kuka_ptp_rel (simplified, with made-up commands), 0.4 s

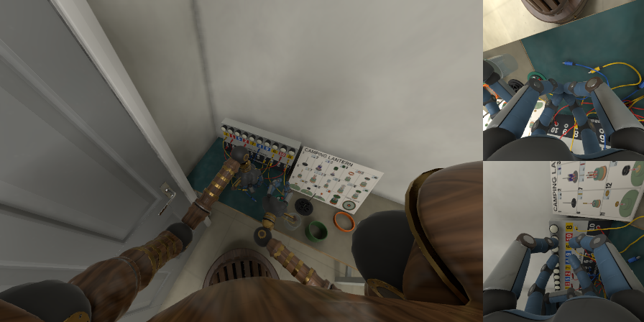R joints -34 -34 -1 113 -94 -72 -34, 453 -300 215, 80 -60 0, 42 57 -71, 35, tips 0 -27 179, 28 0 179, 0 27 179, -28 0 179. L joints -3 20 -41 93 31 -103 -44, 503 -158 136, -15 -24 -96, 7 96 -26, 4, tips 0 12 174, 11 1 174, 0 -11 173, -10 0 173. Torso joints 549. Base. Head -10 54. Camera 105 -15 983, 57 -11 -81, -18 -98 0

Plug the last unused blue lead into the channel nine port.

R: PTP_REL {A1 -0.01, A2 -0.01, A3 -0.04, A4 0.01, A5 -0.04, A6 -0.05, A7 0.01}
R: GRIP(34.8)
L: PTP_REL {A1 -4.24, A2 4.30, A3 0.45, A4 -13.46, A5 6.07, A6 4.35, A7 -3.87}
L: GRIP(19.2)
L: SET_thumb({thumb_x 0.0, thumb_y 7.7, thumb_z 4.9})
L: SET_index({index_x 11.2, index_y 0.0, index_z 7.4})
L: SET_middle({middle_x 0.1, middle_y -11.0, middle_z 7.0})
L: SET_ring({ring_x -11.1, ring_y 0.2, ring_z 7.3})
